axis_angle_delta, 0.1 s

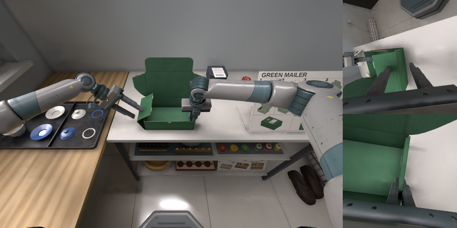R 617 -112 19, 18 -1 -98, 0 -100 1, 9. L 620 177 75, 0 -70 -72, 0 72 -70, 63. Base. Head 0 49. Camera 133 1 623, 66 0 -75, 0 -100 0

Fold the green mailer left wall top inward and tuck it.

right position: 0.0 0.0 -0.1; rotation: -0.91 0.04 -0.41 0.6; gripper: 0.4
left position: -0.1 -5.0 1.2; rotation: 1.00 0.02 0.00 2.5
base: 0.0 0.0 0.0
head: 0.2 0.0
